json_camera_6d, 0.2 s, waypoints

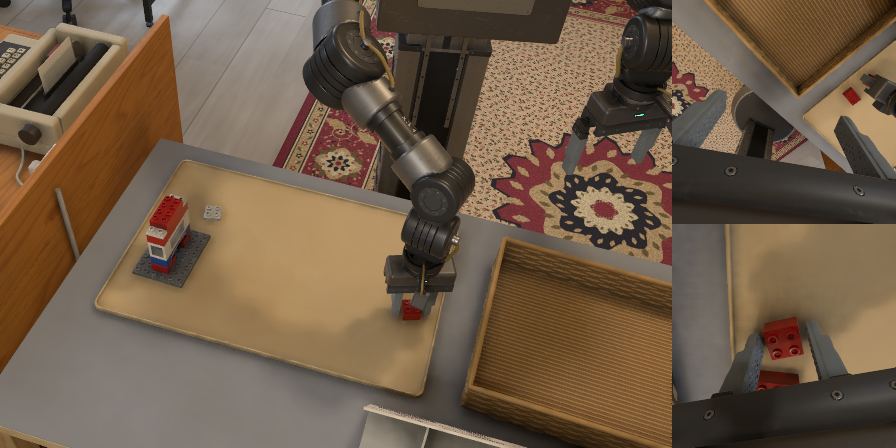R 132 146 1312, -7 66 75, -99 2 -11, 44. L 408 -98 1139, -7 67 74, -96 16 -24, 110. Camera 1087, 7 -67 -74
{"right": {"position": [0.132, 0.146, 1.312], "rotation": [0.084, 0.749, -0.657, -0.994, 0.018, -0.107], "gripper": 0.044}, "left": {"position": [0.408, -0.098, 1.139], "rotation": [0.279, 0.728, -0.626, -0.958, 0.163, -0.236], "gripper": 0.110}}

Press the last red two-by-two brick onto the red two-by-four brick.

{"right": {"position": [0.132, 0.146, 1.312], "rotation": [0.085, 0.746, -0.660, -0.994, 0.019, -0.106], "gripper": 0.044}, "left": {"position": [0.408, -0.099, 1.139], "rotation": [0.279, 0.728, -0.627, -0.958, 0.163, -0.236], "gripper": 0.110}}
